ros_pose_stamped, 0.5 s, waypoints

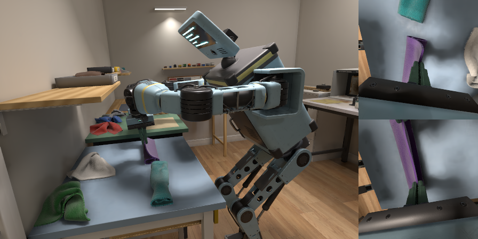R 568 -78 851, -8 22 -97, 100 0 -9, 3. L 567 75 850, -9 -11 -99, 100 0 -9, 2. Base. Camera 566 949 1162, -17 -95 -25, -98 19 -5
right_pose: {position: {x: 0.5677, y: -0.0778, z: 0.8507}, orientation: {x: -0.707, y: -0.698, z: -0.047, w: 0.108}}
right_gripper: {position: 0.0028}
left_pose: {position: {x: 0.5668, y: 0.0752, z: 0.8503}, orientation: {x: 0.706, y: 0.705, z: -0.068, w: 0.007}}
left_gripper: {position: 0.0025}
base: {forward: 0.0000, left: 0.0000, turn_left: 0.000}

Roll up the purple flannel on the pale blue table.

right_pose: {position: {x: 0.5299, y: -0.0779, z: 0.8691}, orientation: {x: -0.705, y: -0.701, z: -0.072, w: 0.083}}
right_gripper: {position: 0.0049}
left_pose: {position: {x: 0.5292, y: 0.0752, z: 0.8692}, orientation: {x: 0.707, y: 0.705, z: -0.045, w: 0.030}}
left_gripper: {position: 0.0000}
base: {forward: 0.0001, left: -0.0002, turn_left: 0.001}
